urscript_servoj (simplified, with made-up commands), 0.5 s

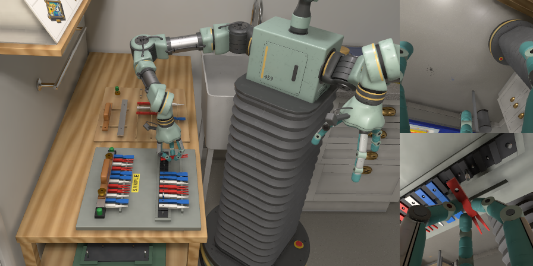R joints 78 51 -98 110 -118 87 54, 417 -227 887, -12 14 -98, -92 34 16, 14, tips 0 -15 146, 15 8 147, -12 6 146. L joints 131 46 -114 75 -112 130 -111, 512 367 1259, 0 0 -100, 0 -100 0, 142, tips 0 82 147, 71 -41 147, -71 -41 147. Torso joints 423. Base. Camera 1352 494 1818, -69 -45 -57, -59 81 7
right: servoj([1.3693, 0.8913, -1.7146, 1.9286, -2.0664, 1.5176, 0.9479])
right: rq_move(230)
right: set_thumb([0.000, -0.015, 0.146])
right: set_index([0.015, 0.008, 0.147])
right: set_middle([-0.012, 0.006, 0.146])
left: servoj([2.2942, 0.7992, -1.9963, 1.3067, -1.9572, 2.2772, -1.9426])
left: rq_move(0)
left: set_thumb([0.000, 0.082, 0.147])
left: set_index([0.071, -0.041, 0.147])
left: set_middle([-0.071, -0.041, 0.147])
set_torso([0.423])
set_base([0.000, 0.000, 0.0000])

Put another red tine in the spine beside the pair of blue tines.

right: servoj([1.3206, 0.8344, -1.7132, 1.8428, -2.0747, 1.4746, 0.9398])
right: rq_move(254)
right: set_thumb([0.000, -0.012, 0.145])
right: set_index([0.008, 0.003, 0.144])
right: set_middle([-0.007, 0.005, 0.144])
left: servoj([2.2947, 0.8000, -1.9962, 1.3074, -1.9570, 2.2775, -1.9426])
